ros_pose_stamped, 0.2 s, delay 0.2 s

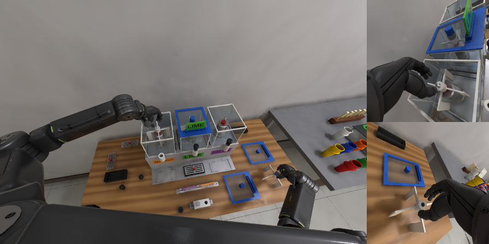R 378 -522 103, 0 0 -100, 87 -50 0, 33, tips 13 17 105, 20 62 106, 5 62 105, -8 34 55, -18 33 50. L 483 166 375, 0 0 -100, -90 43 0, 29, tips 13 -19 105, 20 -60 105, 6 -60 105, -8 -34 55, -18 -33 50. Base. Head 5 52. Camera 128 6 845, 62 5 -79, 8 -100 0
right_pose: {position: {x: 0.3780, y: -0.5222, z: 0.1033}, orientation: {x: 0.866, y: 0.500, z: -0.001, w: 0.002}}
right_gripper: {position: 0.0332}
right_thumb: {thumb_x: 0.0130, thumb_y: 0.0165, thumb_z: 0.1047}
right_index: {index_x: 0.0196, index_y: 0.0624, index_z: 0.1055}
right_middle: {middle_x: 0.0052, middle_y: 0.0623, middle_z: 0.1055}
right_ring: {ring_x: -0.0084, ring_y: 0.0337, ring_z: 0.0554}
right_little: {little_x: -0.0177, little_y: 0.0326, little_z: 0.0504}
left_pose: {position: {x: 0.4829, y: 0.1663, z: 0.3751}, orientation: {x: 0.533, y: -0.846, z: -0.002, w: 0.001}}
left_gripper: {position: 0.0287}
left_thumb: {thumb_x: 0.0131, thumb_y: -0.0187, thumb_z: 0.1046}
left_index: {index_x: 0.0204, index_y: -0.0597, index_z: 0.1054}
left_middle: {middle_x: 0.0056, middle_y: -0.0602, middle_z: 0.1051}
left_ring: {ring_x: -0.0080, ring_y: -0.0340, ring_z: 0.0552}
left_little: {little_x: -0.0183, little_y: -0.0330, little_z: 0.0498}
base: {forward: 0.0000, left: 0.0000, turn_left: 0.000}
head: {pan: 0.079, tilt: 0.904}

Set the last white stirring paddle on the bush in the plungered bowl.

right_pose: {position: {x: 0.3777, y: -0.5217, z: 0.0876}, orientation: {x: 0.866, y: 0.500, z: -0.001, w: 0.002}}
right_gripper: {position: 0.0166}
right_thumb: {thumb_x: 0.0131, thumb_y: 0.0254, thumb_z: 0.1047}
right_index: {index_x: 0.0196, index_y: 0.0529, index_z: 0.1055}
right_middle: {middle_x: 0.0052, middle_y: 0.0539, middle_z: 0.1055}
right_ring: {ring_x: -0.0084, ring_y: 0.0338, ring_z: 0.0557}
right_little: {little_x: -0.0175, little_y: 0.0325, little_z: 0.0504}
left_pose: {position: {x: 0.4829, y: 0.1662, z: 0.3751}, orientation: {x: 0.533, y: -0.846, z: -0.002, w: 0.001}}
left_gripper: {position: 0.0291}
left_thumb: {thumb_x: 0.0130, thumb_y: -0.0188, thumb_z: 0.1046}
left_index: {index_x: 0.0204, index_y: -0.0598, index_z: 0.1054}
left_middle: {middle_x: 0.0055, middle_y: -0.0602, middle_z: 0.1051}
left_ring: {ring_x: -0.0080, ring_y: -0.0341, ring_z: 0.0553}
left_little: {little_x: -0.0179, little_y: -0.0326, little_z: 0.0493}
